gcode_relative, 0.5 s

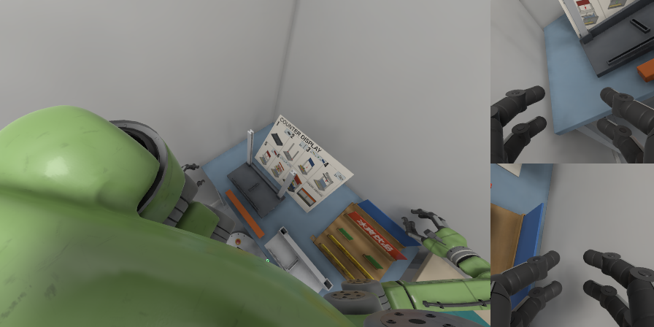R 508 -465 202, 72 30 -62, 68 -18 71, 23, tips 18 -20 146, 18 20 147, -18 20 147, -18 -20 147. L 271 399 128, 82 -25 -52, -52 -70 -49, 57, tips 19 36 146, 18 -36 146, -18 -36 147, -18 36 146. Base. Camera 89 31 843, 43 24 -87, 49 -87 0

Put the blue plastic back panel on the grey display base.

T1 G91 G1 X1.5 Y0.0 Z-32.1 A3.9 B19.4 C-1.1 S23.8
T2 G91 G1 X0.3 Y-0.3 Z0.0 A0.0 B0.0 C0.0 S56.9
